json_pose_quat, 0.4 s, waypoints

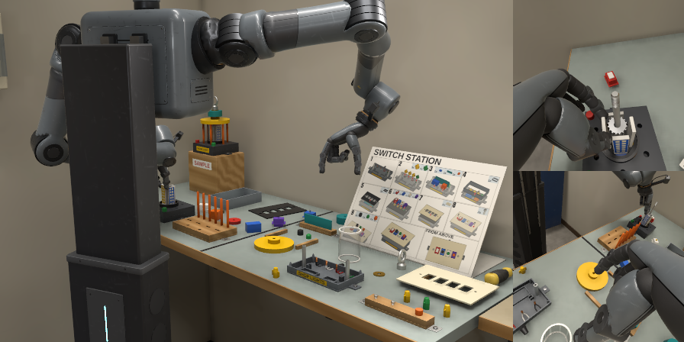R 353 -394 243, -31 -5 -95, 0 100 -5, 53, tips 17 -1 124, 28 94 125, 6 44 75, -13 40 66. L 459 257 111, 41 -14 -90, -11 -99 11, 7, tips 17 -30 123, 25 -62 125, 6 -45 64, -14 -43 56. Base. Camera -1152 -834 581, 89 41 -21, 42 -91 -1
{"right": {"position": [0.353, -0.394, 0.243], "rotation": [0.159, -0.005, -0.987, 0.027], "gripper": 0.053, "thumb": [0.017, -0.001, 0.124], "index": [0.028, 0.094, 0.125], "middle": [0.006, 0.044, 0.075], "ring": [-0.013, 0.040, 0.066]}, "left": {"position": [0.459, 0.257, 0.111], "rotation": [0.063, 0.975, -0.041, 0.211], "gripper": 0.007, "thumb": [0.017, -0.030, 0.123], "index": [0.025, -0.062, 0.125], "middle": [0.006, -0.045, 0.064], "ring": [-0.014, -0.043, 0.056]}, "base": [0.000, 0.000, 0.000]}

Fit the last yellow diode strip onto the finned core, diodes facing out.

{"left": {"position": [0.459, 0.258, 0.104], "gripper": 0.006, "thumb": [0.017, -0.029, 0.123], "index": [0.025, -0.064, 0.125], "ring": [-0.013, -0.043, 0.056]}}
